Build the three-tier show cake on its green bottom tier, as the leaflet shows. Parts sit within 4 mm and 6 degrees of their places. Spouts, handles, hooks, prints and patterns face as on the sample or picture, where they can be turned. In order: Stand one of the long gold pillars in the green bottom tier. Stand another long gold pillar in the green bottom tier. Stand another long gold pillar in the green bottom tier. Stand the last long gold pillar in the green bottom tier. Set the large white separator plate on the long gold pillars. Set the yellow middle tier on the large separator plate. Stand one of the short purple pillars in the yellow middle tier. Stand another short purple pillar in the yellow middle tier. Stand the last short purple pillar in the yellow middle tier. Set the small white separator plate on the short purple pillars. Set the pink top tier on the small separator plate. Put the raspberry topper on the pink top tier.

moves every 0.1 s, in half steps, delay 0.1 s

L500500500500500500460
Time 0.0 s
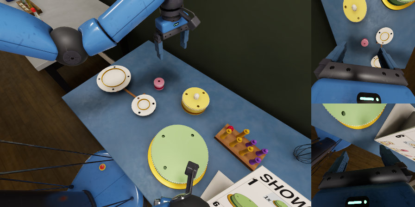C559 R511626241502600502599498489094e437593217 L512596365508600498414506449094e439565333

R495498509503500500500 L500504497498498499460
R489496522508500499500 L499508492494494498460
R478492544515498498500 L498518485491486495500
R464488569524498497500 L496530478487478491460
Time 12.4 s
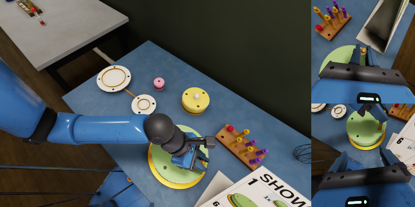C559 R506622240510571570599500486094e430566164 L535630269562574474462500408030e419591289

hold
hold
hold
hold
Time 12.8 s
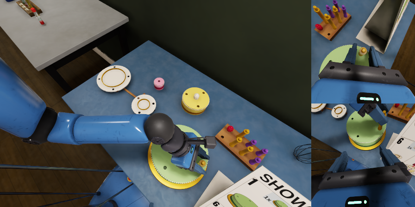C559 R506622240510571570599500486094e430566164 L535630269562574474462500408037e419591289

hold
L500486500
L500472500
L502458501
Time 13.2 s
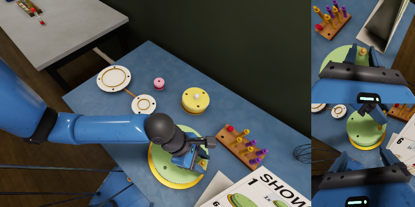C559 R506622240510571570599500486094e430566164 L535628269562574474462500408037e419591289

L505452503
L520452510500498500500
L537460520498496499500
L560482532498496499500
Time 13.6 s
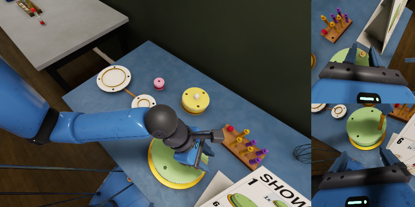C559 R506622240510571570599500486094e430566164 L538618271562574475463500407037e425592288

L576506540499494497500
L583522544499492497500
L581534543499492497500
L579542544499494497500
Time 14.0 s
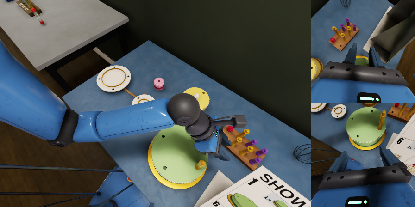C559 R506622240510571570599500486094e430566164 L555620279564573477467499406037e440593288

L577548543499494497500
L574550541499492497500
L568550538501492498500
L555540529501496498500
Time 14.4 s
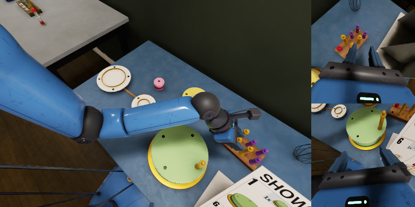C559 R506622240510571570599500486094e430566164 L572630289567572480472499404037e455591290

L537528520501498498500
L520518513501496498500
L510510506
L503504502
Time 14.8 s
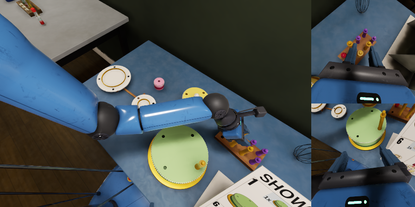C559 R506622240510571570599500486094e430566164 L579636293568571482474500403037e460590291

L500502500
hold
hold
hold
L500514500
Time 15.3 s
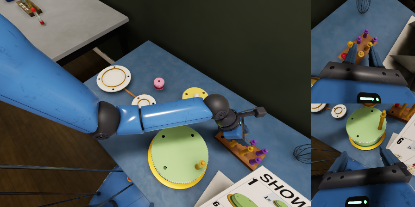C559 R506622240510571570599500486094e430566164 L580637293568571482474500403037e461590291

L499530502
L499538502499500497500
L500540500
L500530500500500500500
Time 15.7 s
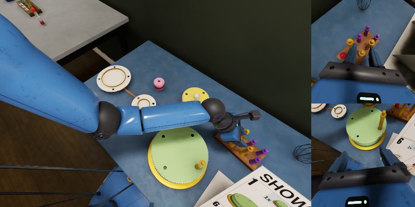C559 R506622240510571570599500486094e430566164 L579644293569570482474500403037e461590292

L500516500500500500463
L500506500
L500504500
hold
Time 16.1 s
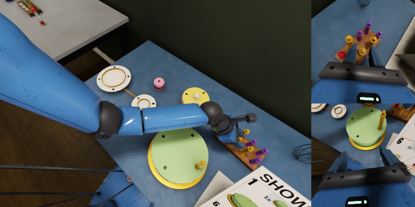C559 R506622240510571570599500486094e430566164 L580647293569570482474500403026e462590292

hold
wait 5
L500498500
hold
hold
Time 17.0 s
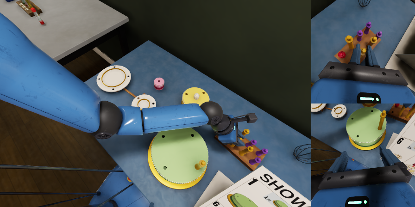C559 R506622240510571570599500486094e430566164 L580647293569570482474500403019e462590292

hold
L500486500
L498472499
L489464498
L479458496
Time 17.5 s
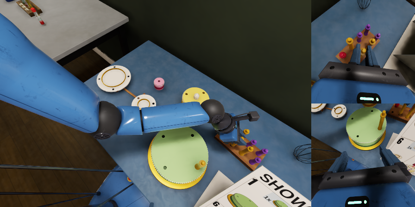C559 R506622240510571570599500486094e430566164 L579642293569570482474500403019e460590291

L454454490500496500500
L431452486500494500500
L418454484500494500500
L412454483500494500500
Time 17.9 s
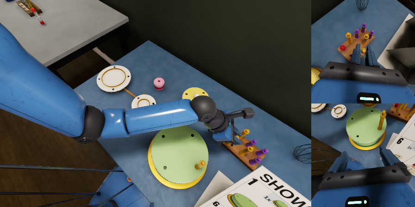C559 R506622240510571570599500486094e430566164 L565631290569570484478500402019e445593289

L410458482500492500500
L410464482498492499500
L410468482498494499500
L413472484500494500500
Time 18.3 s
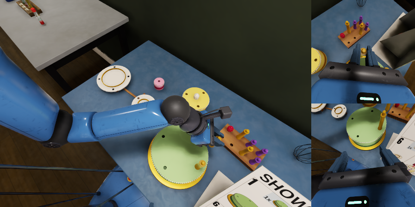C559 R506622240510571570599500486094e430566164 L545623287570570488483500401019e425592287

L430480487500494500500
L450490490
L471500494500498500500
L488504497
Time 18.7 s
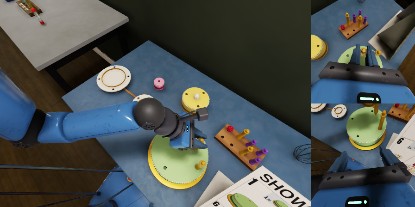C559 R506622240510571570599500486094e430566164 L533620284571570490487500401019e413590287

L497504498
L498504499
hold
hold
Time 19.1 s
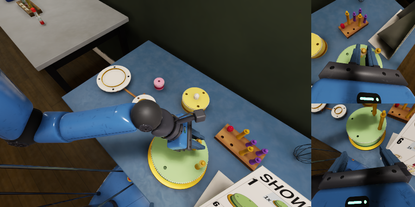C559 R506622240510571570599500486094e430566164 L533621284571570490487500401019e412589287

hold
hold
hold
L503500511
L505502526
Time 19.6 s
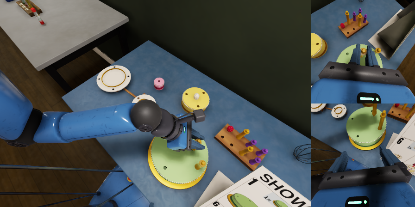C559 R506622240510571570599500486094e430566164 L533621284571570490487500401019e412590287

L507508546
L508512559499498502500
L510512553
L509512539
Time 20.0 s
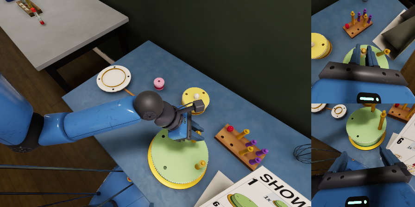C559 R506622240510571570599500486094e430566164 L534623295570570490487499401019e416590283

L503516521
L500518507
L499518502
L498516499
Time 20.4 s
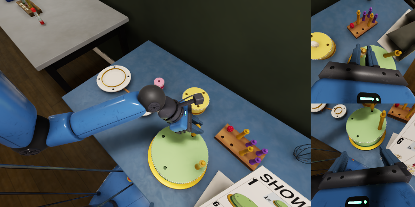C559 R506622240510571570599500486094e430566164 L535627299570571491487499401019e417591282

L500510500
hold
L500502500
hold
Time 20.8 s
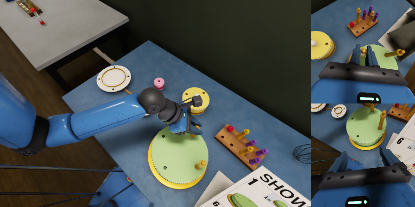C559 R506622240510571570599500486094e430566164 L535628299570570491487499401019e417591282

L500502500
L500506500
L500510500
L500514500
L500514500
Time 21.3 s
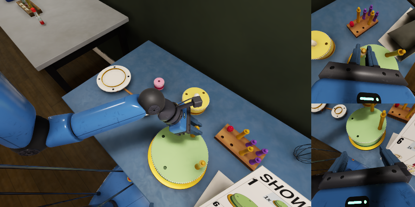C559 R506622240510571570599500486094e430566164 L535630299571570491487499401019e417591282

L500510500
hold
hold
L500506500501500503517
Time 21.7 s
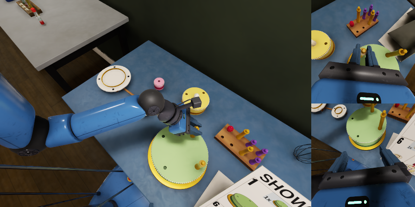C559 R506622240510571570599500486094e430566164 L535630299571570491488499401019e417591282

L500502500
hold
hold
hold
